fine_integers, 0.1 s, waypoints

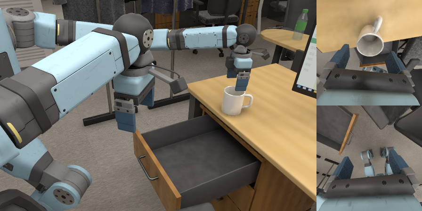R 588 48 977, 0 0 -100, 0 -100 0, 94. L 780 528 854, 0 0 -100, 39 -92 0, 94. Camera 789 -377 1297, -28 79 -54, 94 34 0
58782,4771,97743,31414,-24,4,9400,77987,52814,85441,30765,6280,-17,9400

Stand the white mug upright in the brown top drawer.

58803,4776,97726,31413,-24,-1,9400,78225,52559,81751,30766,6275,-28,9400
